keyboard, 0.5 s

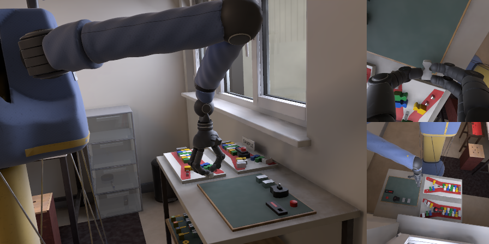R 63 473 1206, 0 100 0, -85 0 -52, 16, tips 0 -22 159, 15 15 160, -15 17 160. Camera 537, -2 21 98, 100 7 0

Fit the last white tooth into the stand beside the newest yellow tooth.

> a54 r1 w92 q44 x15
